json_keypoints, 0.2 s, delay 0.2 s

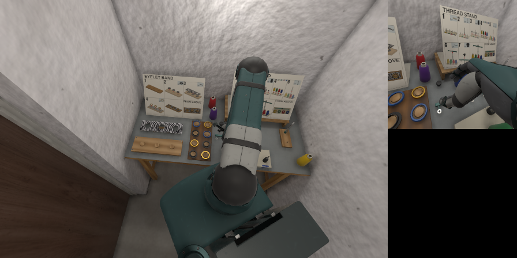R 427 -266 169, 50 13 -86, 27 -96 2, 56, tips 15 12 124, 21 82 125, 4 82 125. Base. Camera 1 143 1073, 46 -23 -86, -44 -90 0
{"arm": {"points": [367.2, -280.7, 271.8, 416.9, -229.2, 168.4, 437.6, -301.8, 169.7], "thumb": [15.0, 11.8, 124.4], "index": [21.0, 82.2, 125.3], "middle": [4.1, 82.5, 125.1]}, "base": [0.0, 0.0, 0.000]}

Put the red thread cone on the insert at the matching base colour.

{"arm": {"points": [460.9, -297.8, 265.1, 508.9, -246.7, 160.7, 537.7, -316.2, 167.2], "thumb": [14.8, 12.4, 124.3], "index": [20.9, 81.9, 125.3], "middle": [4.1, 82.6, 125.1]}, "base": [0.1, 0.0, 0.001]}
